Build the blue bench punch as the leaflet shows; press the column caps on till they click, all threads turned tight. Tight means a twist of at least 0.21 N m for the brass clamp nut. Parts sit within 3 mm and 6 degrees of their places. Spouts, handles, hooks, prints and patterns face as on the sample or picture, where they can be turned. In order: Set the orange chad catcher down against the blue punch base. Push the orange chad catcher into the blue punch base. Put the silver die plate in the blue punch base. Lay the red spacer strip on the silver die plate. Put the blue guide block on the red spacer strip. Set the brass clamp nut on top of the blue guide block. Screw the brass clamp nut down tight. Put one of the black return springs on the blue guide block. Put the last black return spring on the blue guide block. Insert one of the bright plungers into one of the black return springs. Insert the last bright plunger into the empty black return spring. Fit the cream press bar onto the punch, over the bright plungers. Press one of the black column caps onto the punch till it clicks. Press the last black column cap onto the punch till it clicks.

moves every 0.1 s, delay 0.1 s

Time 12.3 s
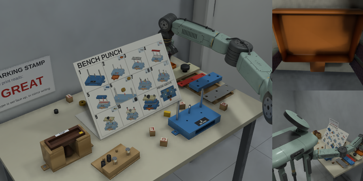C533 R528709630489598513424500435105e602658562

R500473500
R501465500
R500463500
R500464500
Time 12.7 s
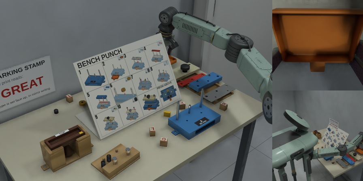C533 R529700630489598513424500435105e601653562

R500471500
R500480500
R500490500
hold
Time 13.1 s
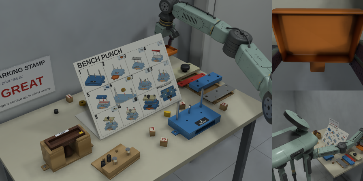C533 R529688630489598513424500435105e598647560

hold
hold
B496501500
B485504500
B470507500
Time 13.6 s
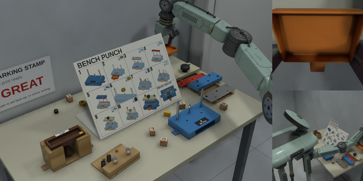C533 R529687630489599513424500435105e598646560

B456511500
B445513500
B442514499
B444513499
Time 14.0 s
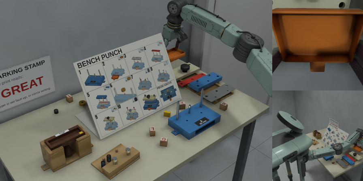C533 R539687618489598513424500435105e608646547

B453512499
B466508500
B481505500
hold
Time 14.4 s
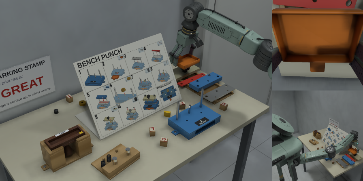C533 R552687601489598514424500435105e622646531

R499502501499500500500
hold
hold
hold
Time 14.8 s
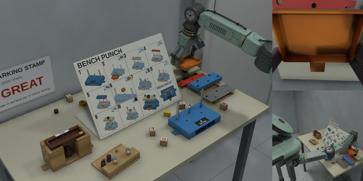C533 R553687601489599513424500435105e622647530

hold
R500499500
R500492499
R500484498500497499500
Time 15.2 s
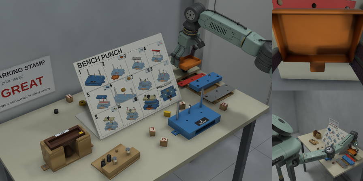C533 R553687600489599513424500435105e622646530

R499478492500489498500
R499476485500480496500
R499480477499470494500
R499485472499463492500
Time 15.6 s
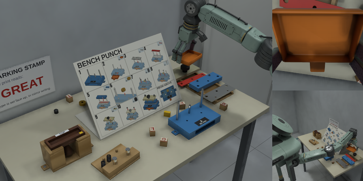C533 R553678596490599511438503421105e621643529

R498490470499460491500e505492498
R498490470499460491500e503491498
R498490469499459492500e504492499
R499491470499460492500e505495499
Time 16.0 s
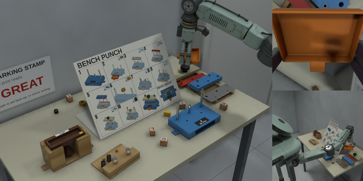C533 R552673584497600507490506401105e623639529

R499492470500460492500e507495499
R498493470502460492500e509493499
R498494470503460493500e512486498
R498496470503460494500e514486498
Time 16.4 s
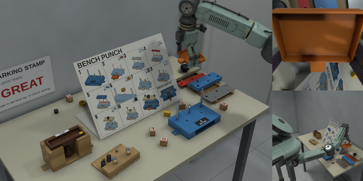C533 R551670572504599509547507412105e626637529

R498497470503459495500e514492500
R498499469504459495500e516497501
R498501471506460496500e517499502
R497502470506460497500e518499501
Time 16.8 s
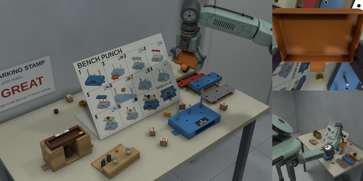C533 R550669559504598518588505453105e632633529

R497503470506461498500
R497504470507460499500
R497505469508460499500
R497505469507460499500e519507502
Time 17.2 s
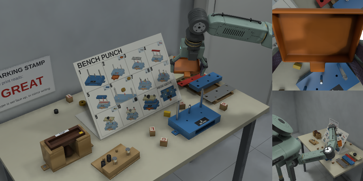C533 R549671547493596528600505508105e640634529

R497504472506464499500e517505501
R498504476505469499500
R498503483504477500500
R499502489503485500500
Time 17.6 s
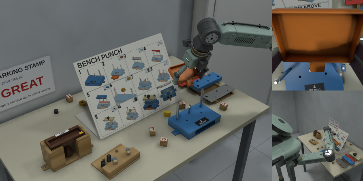C533 R548672536480593530584501554105e647637530

R499501495501493500500
hold
R500500500
hold
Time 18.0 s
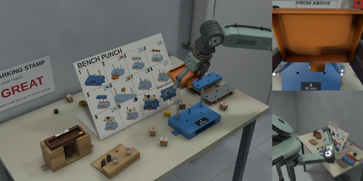C533 R548673534477593529578500562105e648638530

R500499500
R501494499
R503491496499500499500
R509495487497500498500
R515503476494500495500e503497499
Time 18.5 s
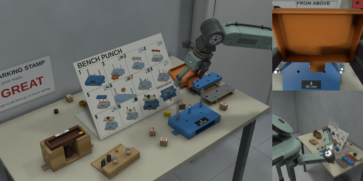C533 R548671533477593529579500562105e648637530

R522510467491500493500e506501500
R526514460489500492500e506502500
R528519458489500491500e506506501
R527523459488500491500e505507501
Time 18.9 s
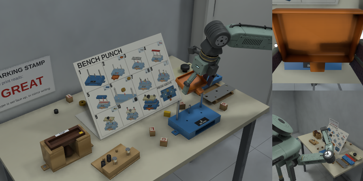C533 R556674521485597519579500562105e651638530

R526527461488499490500e508499499
R525531463488500490500e508498499
R525534464488500491500e505506500
R522535466488500492500
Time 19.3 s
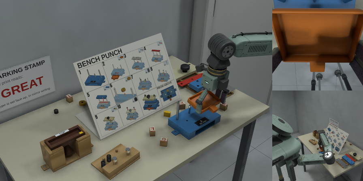C533 R567685505498600504578500562105e653638530

R519532470489500492500
R516527476492500493500
R511525484495500495500e501513503
R506524491497500498500e502512502
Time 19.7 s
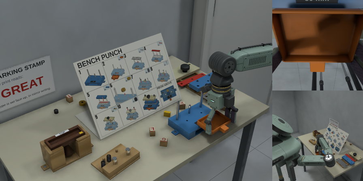C533 R575698493508599489578500562105e654645531

R501521498e500509501
R498518502
R496511505
R495504507500500500500
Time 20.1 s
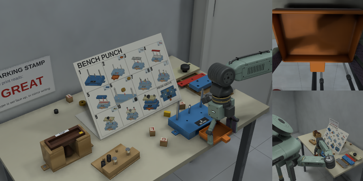C533 R576707491510599486578501562105e654650532

R495500507
R496500505
R497500503
hold
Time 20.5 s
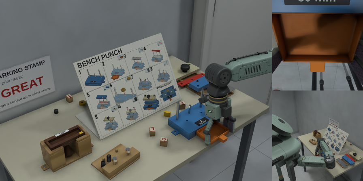C533 R574708493510598486578501562105e653651532

hold
hold
R497500504
R494500508
R490500512
